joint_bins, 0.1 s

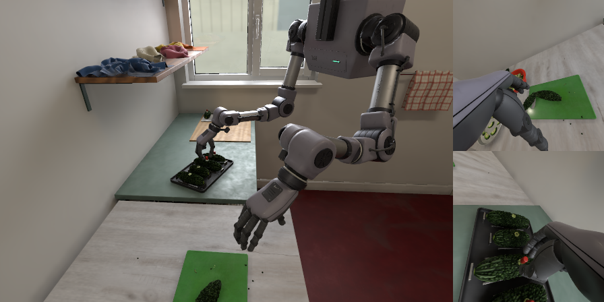R joints 8 -2 85 1 -57 -3, 530 -246 78, -1 2 -100, 100 5 -1, 23, tips 14 28 125, 22 66 125, 5 65 125, -11 40 65, -27 38 59. L joints 23 24 88 24 -74 -1, 592 425 239, 0 0 -100, -100 0 0, 96, tips 15 12 123, 26 -105 124, 5 -106 125, -16 -106 122, -40 -102 103. Torso joints 585. Base. Camera 811 782 674, -31 -82 -47, -93 37 -3

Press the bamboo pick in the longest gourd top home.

128 128 131 128 125 128 62 128 128 128 128 128 128 128 128 128 128 128 128 128 128 128 128 128 128 128 128 128 255 128 128 128 128 128 128 128 128 128 128 128 128 128 128 128 128 128 128 128
